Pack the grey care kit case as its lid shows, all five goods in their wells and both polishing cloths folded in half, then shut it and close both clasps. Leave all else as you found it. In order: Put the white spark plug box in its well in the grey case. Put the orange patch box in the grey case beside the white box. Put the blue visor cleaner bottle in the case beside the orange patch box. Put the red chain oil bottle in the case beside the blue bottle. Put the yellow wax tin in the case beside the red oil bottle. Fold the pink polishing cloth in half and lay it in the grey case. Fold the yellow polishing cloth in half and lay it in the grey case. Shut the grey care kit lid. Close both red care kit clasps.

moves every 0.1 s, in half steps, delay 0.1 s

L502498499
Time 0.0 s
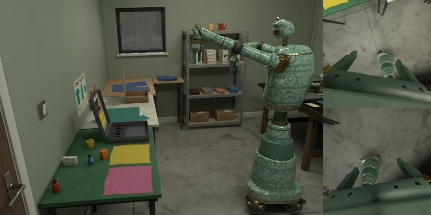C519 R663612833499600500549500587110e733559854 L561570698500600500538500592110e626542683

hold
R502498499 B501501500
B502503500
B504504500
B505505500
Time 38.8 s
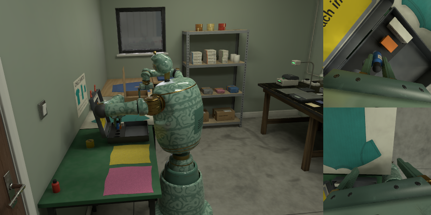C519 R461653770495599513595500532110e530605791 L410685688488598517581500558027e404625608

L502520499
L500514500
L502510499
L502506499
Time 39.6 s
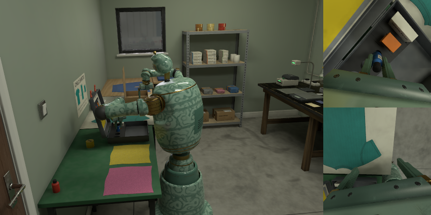C519 R461653770495599513595500532110e530605791 L411690688488598517581500558027e404628607

L498514501487500491500
L499518503481500487500
L499520503481500487500
L499518503484500490500
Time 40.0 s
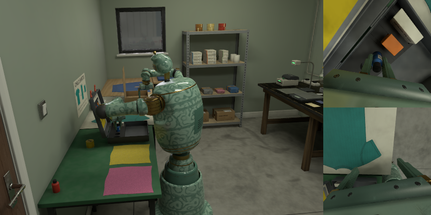C519 R461653770496599513595500532110e530605791 L410693689495600507581500558027e404628612

L500514500490500493500
L500510500494500496500
hold
hold
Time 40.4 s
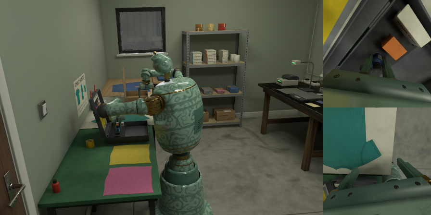C519 R461653770495599513595500532110e530605791 L410696689499600500581500558027e405629617

hold
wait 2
L500502500500500500510
L500502500500500500509
hold
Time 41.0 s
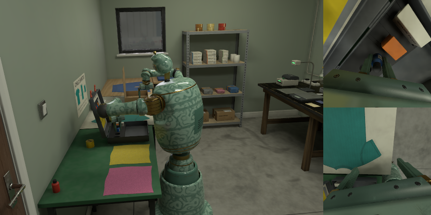C519 R461653770495599513595500532110e530605791 L410696689500600500581500558037e405629617

hold
L502486499
L502468499
L501444493
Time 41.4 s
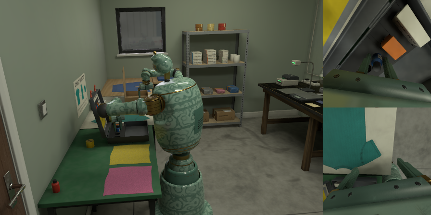C519 R461653770495599513595500532110e530605791 L410694689500600500581500558036e405628618

L501420482501498502500
L499420454502494504503
L496446416503490505500
L494470386503486505500
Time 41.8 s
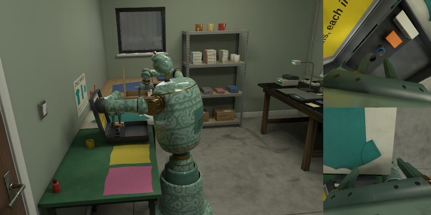C519 R461653770495599513595500532110e530605791 L410679682497600501580501561039e404618612

L494486377504484505500
L495490375505484506505
L494492373503482507500
L491494372503482507500
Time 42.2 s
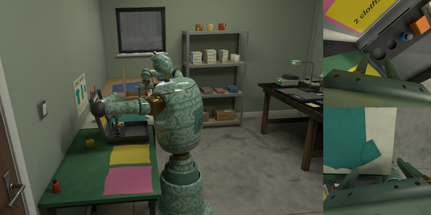C519 R461653770495599513595500532110e530605791 L408676657492600505572502569044e406615585

L487496372503484507500
L481498372503484507505
L478500376503484505500
L472502374503484505500
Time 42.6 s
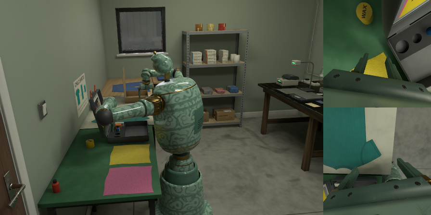C519 R461653770495599513595500532110e530605791 L404675630486599507563503578049e420617558

L470504373503484507500
L464506375503484507505
L462506379503484507500
L457508379503484507500
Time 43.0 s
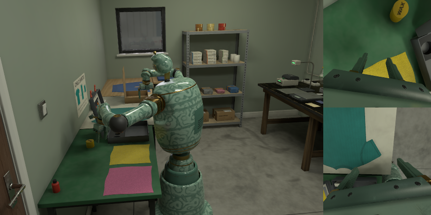C519 R461653770495599513595500532110e530605791 L397676604480598509554503584054e442619538

L456508381503484507500
L457508383503484507504e561504479
L456508381503484507500e553510482
L456508381503486507503e541510490
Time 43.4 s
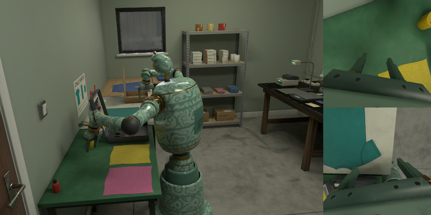C519 R461653770495599513595500532110e530605791 L388678578475596509543503590058e458619531

L456508381503486507500e530506493
L454508382503484507500e520508495
L453504385504484509500e504506498
L457508383503484507505e492508502
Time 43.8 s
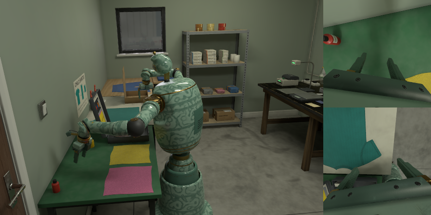C519 R461653770495599513595500532110e530606791 L378680553469595509533502594061e465621529

L456508381503484507500
L453508385502486508500
L456506390502486508500
L463506407502488508500
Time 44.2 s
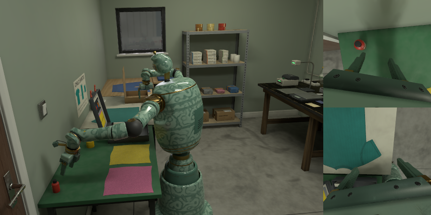C519 R461653770495599513595500532110e530605791 L370682531464593509524500597066e462622530

L473502431503490505500
L483500459500494504503
L491498485
hold
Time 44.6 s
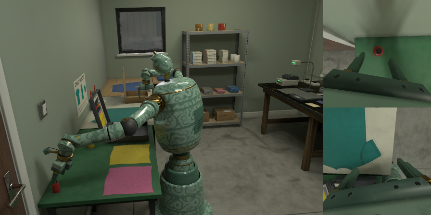C519 R461653770495599513595500532110e530605791 L364683515460591507517500598069e455621532

hold
hold
hold
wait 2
L493516503502498499500
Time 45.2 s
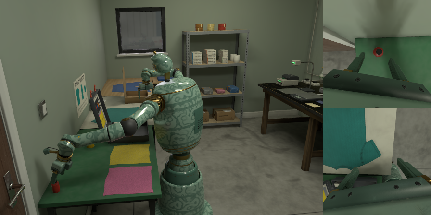C519 R461653770495599513595500532110e530605791 L364682515459591507517500598069e455621532

L485532509501498497500
L478544510
L477546508
L480542505
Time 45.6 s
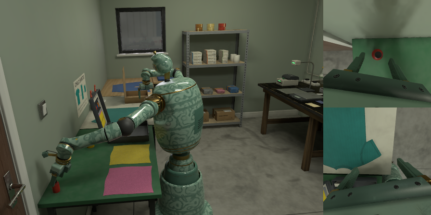C519 R461653770495599513595500532110e530605791 L361689517461592507517499599069e450621534

L484536503
L492520502
hold
hold
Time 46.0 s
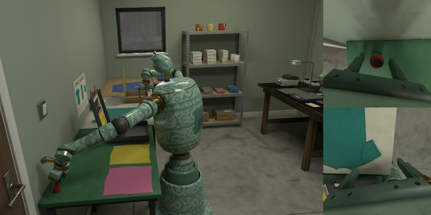C519 R461653770495599513595500532110e530605791 L357696518461592507517499599069e443622537

L502498499500500500461
hold
hold
hold
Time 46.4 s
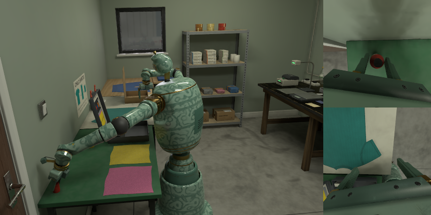C519 R461653770495599513595500532110e530605791 L357696517461592507516500599035e443622537

hold
hold
L500478500
L501454502
L503422507
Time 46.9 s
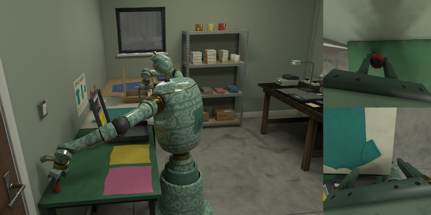C519 R461653770496599513595500532110e530605791 L357693517461592507517500599035e444621537

L508402516
L518402543e544504482
L526414574e548510480
L533438599e545510483
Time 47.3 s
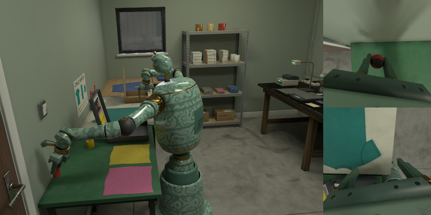C519 R461653770496599513595500532110e530605791 L360674524460592506516500599035e452621533

L538456615e536504488
L539466618e526502495
L539468618
L539470618
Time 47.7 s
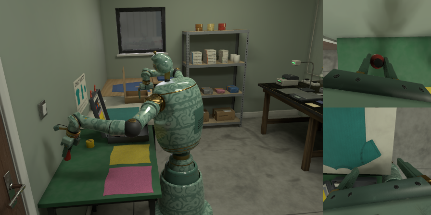C519 R461653770496599513595500532110e530605791 L367664548460591506516500599035e460622530

L540468620
L540468620
L542470619e468496508
L541470622
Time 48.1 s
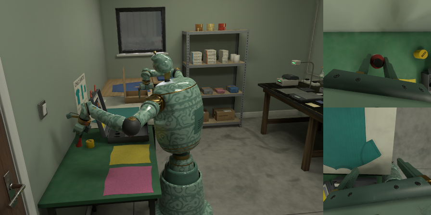C519 R461653770495599513595500532110e530605791 L376658572460591506516500599035e459620531

L540468620500500500500
L540468620
L541468622502502499500
L541470622
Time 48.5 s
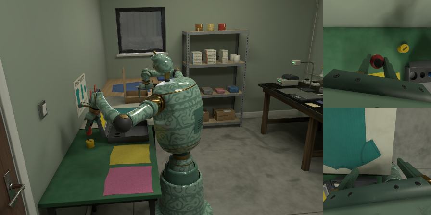C519 R461653770495599513595500532110e530605791 L384651598459591506516500599035e448618535

L543474621
L543482621501500502500e409470571
L542494624e412464585
L543508621502502504500
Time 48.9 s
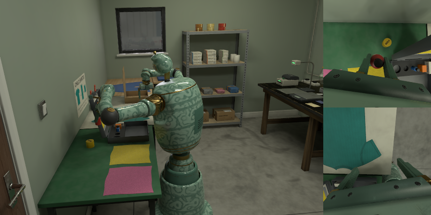C519 R461653770496599513595500532110e530605791 L393646623458591507516500599035e429613547

L543524617504502505500
L541540613505502506500
L540552609506500508500
L540562605507500510500
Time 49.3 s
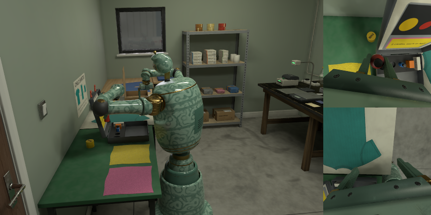C519 R461653770496599513595500532110e530605791 L400651645455589508516499599035e413607569

L540570601507502510500
L536574591504502509500
L532576582503502507500
L526578561504502505500
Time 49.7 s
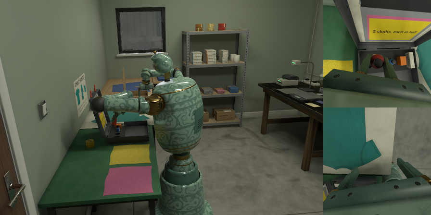C519 R461653770496599513595500532110e530605791 L409667668448585511516497599035e405611595

L516576534503502503500
L507566515
L503554505
L502532499
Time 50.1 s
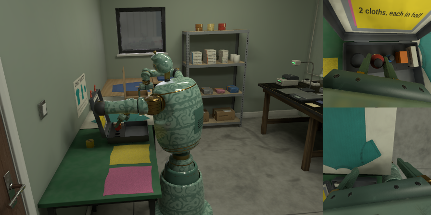C519 R461653770495599513595500532110e530605791 L411682675446583513517496598035e404621608

hold
hold
hold
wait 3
L496508500
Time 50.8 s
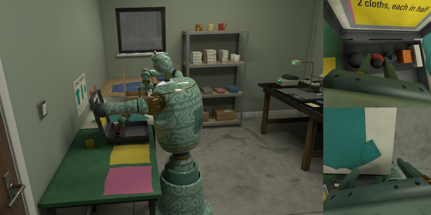C519 R461653770495599513595500532110e530605791 L411684675447584513517496598035e404624607

L492518502502500499500
L494520501
L497514499
L502508499
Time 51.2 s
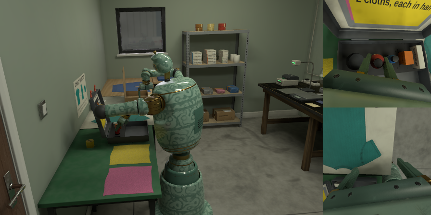C519 R461653770495599513595500532110e530605791 L410687676447584513517495598035e404627607

L504504498
L505504497
L505504497
L504504498499500498500
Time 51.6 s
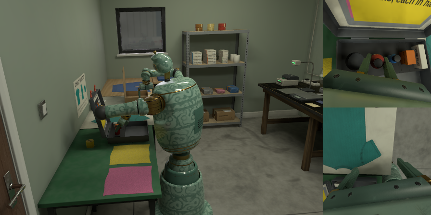C519 R461653770495599513595500532110e530605791 L410689675447584513517495598035e404628606

L502506499497500495500
L498510501497500488500
L496516502494500483500
L496518502492500484500
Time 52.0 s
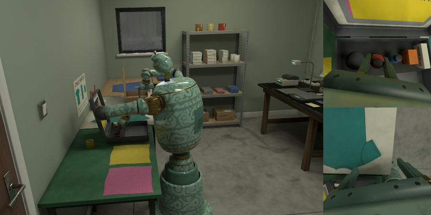C519 R461653770495599513595500532110e530605791 L410691675451586512517496598035e404628606

L496518502494500487500
L499512503496500491500
L500508500
L500504500499500498500
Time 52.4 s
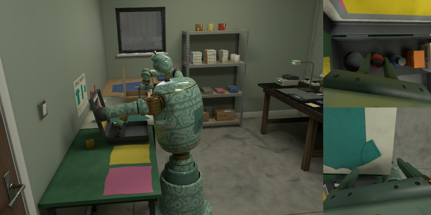C519 R461653770495599513595500532110e530605791 L410695676460591508517499599035e405630606

hold
hold
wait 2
L500504500500500500510
L500504500500500500509
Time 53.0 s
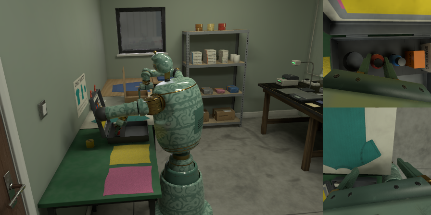C519 R461653770495599513595500532110e530605791 L410695676460592507517499599035e405630606

hold
hold
L501492497
L501472497
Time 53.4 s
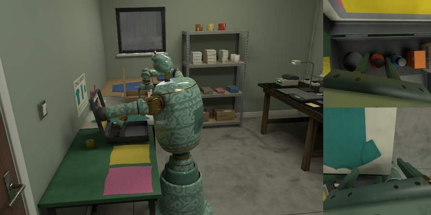C519 R461653770495599513595500532110e530605791 L410695676461592507517500599044e405630606

L499444494500502500500
L498420486500506500500
L494428459497518499506e499466436
L485454421495536498500e512494382
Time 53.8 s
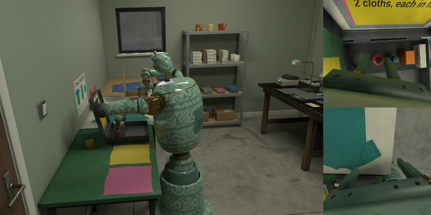C519 R461653770495599513595500532110e530605791 L409682674461592509520499598044e404623604

L481482392494548496505e531508349
L479496378494552496500
L477504379494554496506
L472506383491554495500
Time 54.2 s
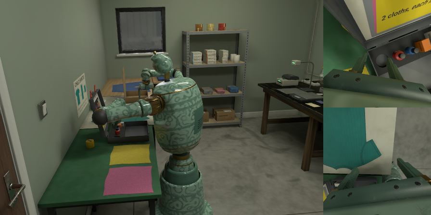C519 R461653770495599513595500532110e530605791 L405679651468593518552502585061e410623574

L453508398491556495505
L424510423492558497500
L402510455492556497506
L390508481492558497500
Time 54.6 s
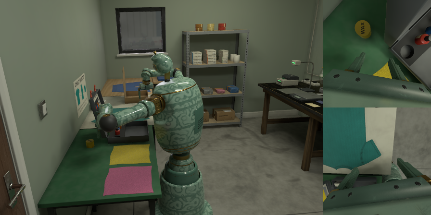C519 R461653770495599513595500532110e530605791 L392681632480595524582504557072e426623551

L402504503491560495507
L428500516491564495500
L449496524492564497505
L464496523493558499500
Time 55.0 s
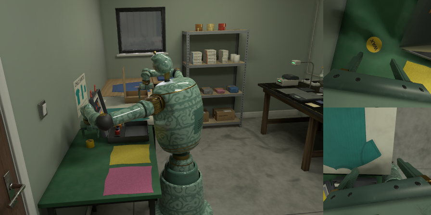C519 R461653770495599513595500532110e530605791 L374682632495597525599501515084e419624558

L473496519493546499500
L482498513496532500500
L490498507498518501500
hold
